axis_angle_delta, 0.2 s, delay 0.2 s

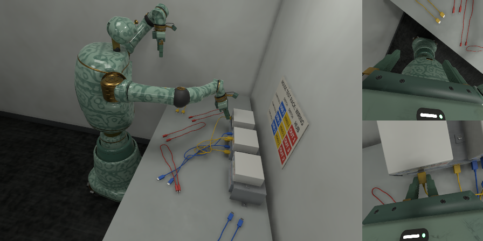R 714 -210 115, 44 -17 -88, -37 -93 0, 20. L 333 105 394, 0 0 -100, 0 -100 0, 110. Base. Camera 215 -1102 793, 18 78 -60, 98 -18 7

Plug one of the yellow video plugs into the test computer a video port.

right position: 0.7 -0.3 0.0; rotation: -0.19 -0.97 -0.13 0.4; gripper: 0.0
left position: 0.0 0.0 0.0
base: 0.0 0.0 0.0
